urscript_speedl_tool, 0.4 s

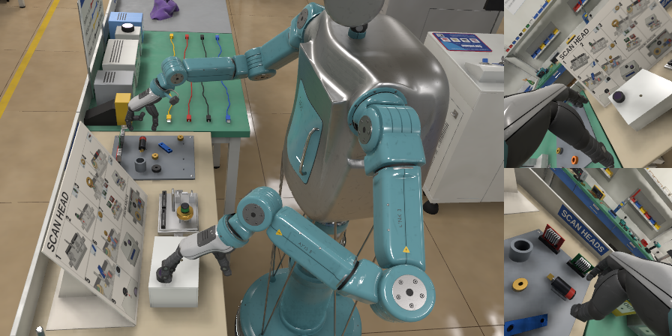R -276 910 1258, 0 100 -1, -99 0 -11, 37, tips 15 11 124, 15 82 125, 6 44 74. L -41 788 603, -1 100 0, 99 1 12, 96, tips 15 12 123, 21 -106 124, 4 -107 125. Base. Camera 1775, 6 64 77, 100 -9 0

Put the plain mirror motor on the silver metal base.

speedl(in_tool([0.008, 0.000, 0.017, 0.00, 0.00, 0.00]), a=5) # right
rq_move(184) # right
set_thumb([0.003, 0.021, 0.000]) # right
set_index([0.002, -0.020, 0.000]) # right
set_middle([0.000, 0.000, 0.000]) # right
speedl(in_tool([0.000, 0.000, 0.000, 0.00, 0.00, 0.00]), a=5) # left
rq_move(0) # left
set_thumb([0.000, 0.000, 0.000]) # left
set_index([0.000, 0.000, 0.000]) # left
set_middle([0.000, 0.000, 0.000]) # left
set_base([0.000, 0.000, 0.000])
